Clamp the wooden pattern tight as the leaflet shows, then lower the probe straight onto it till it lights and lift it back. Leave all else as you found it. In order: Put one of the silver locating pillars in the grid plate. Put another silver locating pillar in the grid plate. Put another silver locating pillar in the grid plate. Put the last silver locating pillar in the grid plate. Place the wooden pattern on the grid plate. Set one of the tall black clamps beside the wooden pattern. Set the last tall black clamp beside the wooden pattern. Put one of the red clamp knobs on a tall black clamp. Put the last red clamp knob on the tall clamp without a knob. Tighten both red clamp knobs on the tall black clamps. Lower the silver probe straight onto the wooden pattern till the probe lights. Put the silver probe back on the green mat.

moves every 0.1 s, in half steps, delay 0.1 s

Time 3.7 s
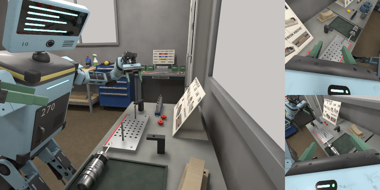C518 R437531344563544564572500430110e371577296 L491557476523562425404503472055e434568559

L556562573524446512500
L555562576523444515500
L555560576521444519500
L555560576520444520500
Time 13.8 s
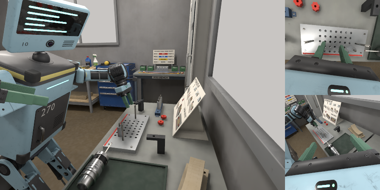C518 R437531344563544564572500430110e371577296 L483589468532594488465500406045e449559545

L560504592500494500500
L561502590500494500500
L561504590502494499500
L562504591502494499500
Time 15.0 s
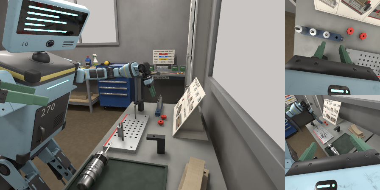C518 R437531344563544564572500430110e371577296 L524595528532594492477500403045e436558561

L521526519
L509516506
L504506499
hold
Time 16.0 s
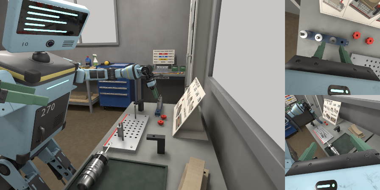C518 R437531344563544564572500430110e371577296 L527599531533594493478501402045e437559560

L512538496
L513542498
L513542498
L512540496
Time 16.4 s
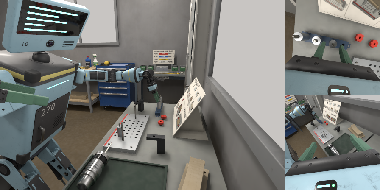C518 R437531344563544564572500430110e371577296 L530609530533594493478500402045e438563557

L509532499
L506522498
L503512498
hold
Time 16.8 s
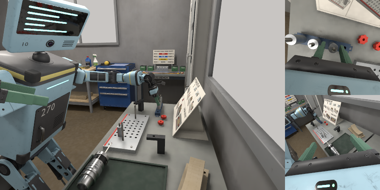C518 R437531344563544564572500430110e371577296 L532614529534594493479500402045e439565556

hold
L498500501500500500460
L500500503500500500460
L500500500500500500460
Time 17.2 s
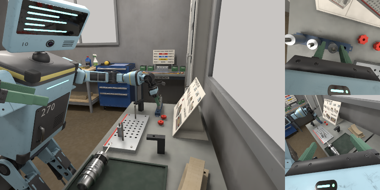C518 R437531344563544564572500430110e371577296 L532614529534594493479500402029e439565556

L500500500500500500470
hold
L500500500
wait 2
L500478500
L498456497
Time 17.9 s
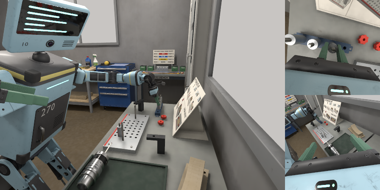C518 R437531344563544564572500430110e371577296 L532614529533594493479500402027e439564556

L491444481499506498500
L482448461500514500500
L470460438500522500500
L460474418500528500500
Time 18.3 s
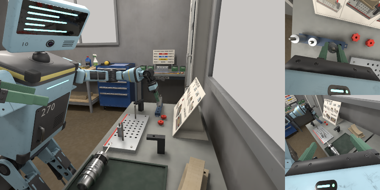C518 R437531344563544564572500430110e371577296 L530604525534594491474500403027e439561557

L453486408498530501500
L453492405498532501500e505498496
L452496404500536500500e509498491
L452496404500538500500
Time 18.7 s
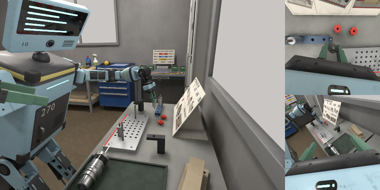C518 R437531344563544564572500430110e371577296 L519600504530594483450500413027e440561556

L450498405501540502500
L452500407501540502500
L453496405498540501500
L452496407498540501500
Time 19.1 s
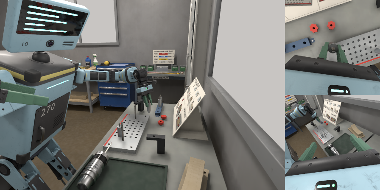C518 R437531344563544564572500430110e371577296 L508599483524594475427501432027e444563551

L450496405500540500500
L452498407500540500500
L450498405500538500500
L450498408500536500500
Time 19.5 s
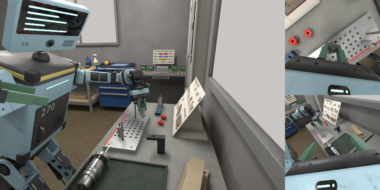C518 R437531344563544564572500430110e371577296 L498599462515594469410500457027e450564542

L450502408500534500500
L452506411497532500500e526504444
L457516417497526500500e521506447
L464526430500522500500
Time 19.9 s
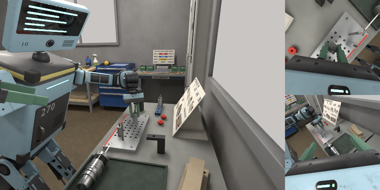C518 R437531344563544564572500430110e371577296 L487600442507594466402500481027e456566530

L477534455500514500500
L490532480500508500500
L498522497
L500510500
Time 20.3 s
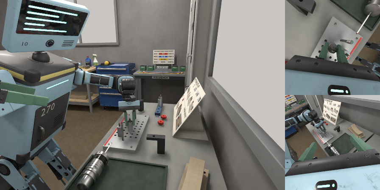C518 R437531344563544564572500430110e371577296 L482607434503594466400500491027e457569525

L500504500
hold
hold
hold
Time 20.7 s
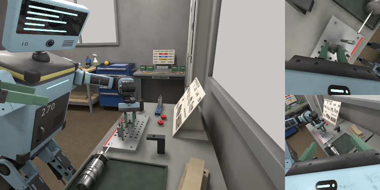C518 R437531344563544564572500430110e371577296 L482607434503594466400500491027e456570525

hold
L500500500
L500506500
L501510502
L501510502
L500508500
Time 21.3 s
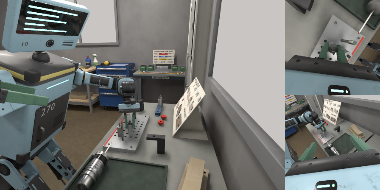C518 R437531344563544564572500430110e371577296 L483609434503594466400500490027e456570525

L500510500
L500510500
L498510501
L500510500
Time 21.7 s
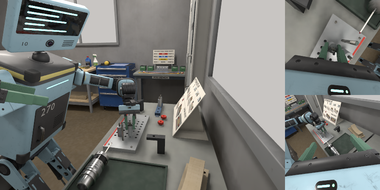C518 R437531344563544564572500430110e371577296 L482611434503594466400500491027e456571525

L500510500
L500510500
L500510500
L500508500
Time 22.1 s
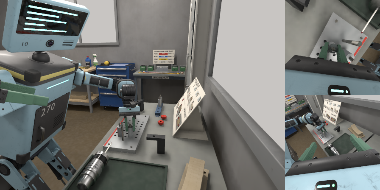C518 R437531344563544564572500430110e371577296 L482614434503594466400500491027e455572525

L500508500
L500512500
L500500500
hold
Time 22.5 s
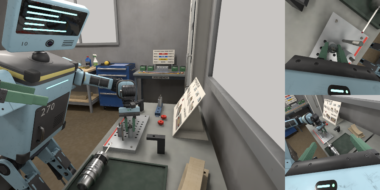C518 R436531344563544564572500430110e371577296 L482614434504594466400500491027e455573525

hold
hold
hold
hold
L500500500500500500518
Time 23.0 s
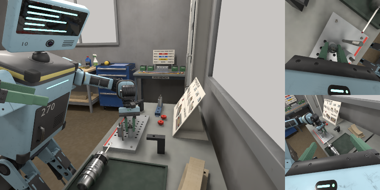C518 R437531344563544564572500430110e371577296 L482614434503594466400500491027e455573525

hold
hold
hold
hold
L499484506
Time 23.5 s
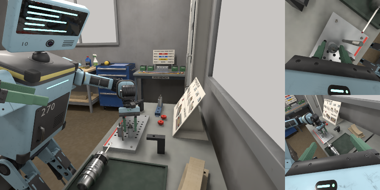C518 R437531344563544564572500430110e371577296 L482614434504594466400500491045e455573525

L499460513
L502440523500496500500
L505434534500492500500
L517442554500482500500
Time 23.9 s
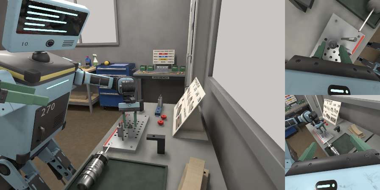C518 R437531344563544564572500430110e371577296 L483604438504594466401500488045e456567529

L532460578501472502500
L542474595501464502500
L546484600500458500500
L546492600501456502500
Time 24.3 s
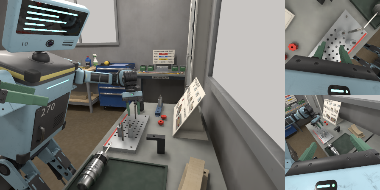C518 R437531344563544564572500430110e371577296 L489596453510594468405500470045e452564539

L547494602501452502500
L548496603501450502500
L547496602503450500500
L547496602503448500500
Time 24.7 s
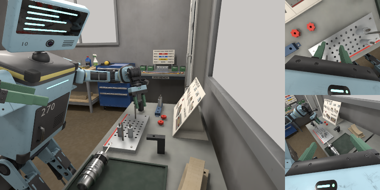C518 R437531344563544564572500430110e371577296 L499595475520594473421499439045e444562551

L548496603501446502500
L547496605500446500500
L547496605500448500500e481484524
L546498603501450502500
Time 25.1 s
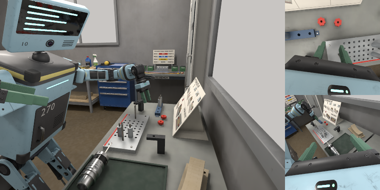C518 R437531344563544564572500430110e371577296 L511594500529595485456499410045e438559559

L544496601501450502500
L546496603501452502500
L544500601501456502500
L545508599502460499500
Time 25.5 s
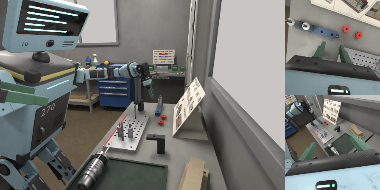C518 R437531344563544564572500430110e371577296 L521593523531595497491499400045e437557560

L547514595502462499500
L539520573500472500500
L526526546500482500500
L515524521502490499500
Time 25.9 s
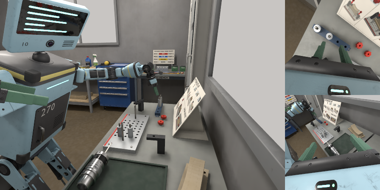C518 R437531344563544564572500430110e371577296 L529596540530595504515499401045e438557558

L508514507
hold
L500502500500500500500
hold
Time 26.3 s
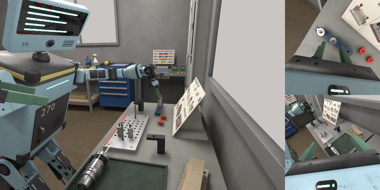C518 R437531344563544564572500430110e371577296 L531600543530595506519500402045e439558557

hold
hold
L504512499
L509526499502498499500
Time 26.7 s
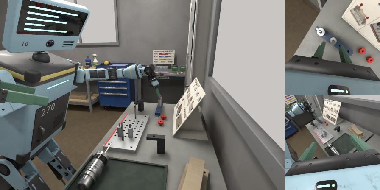C518 R437531344563544564572500430110e371577296 L531601543530595506519500402045e440558557

L512538499
L513542501
L513544501
L510540503
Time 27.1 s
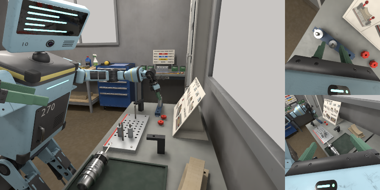C518 R437531344563544564572500430110e371577296 L534609543531595506520500402045e441562555

L507532502
L506522501
L503512500
hold
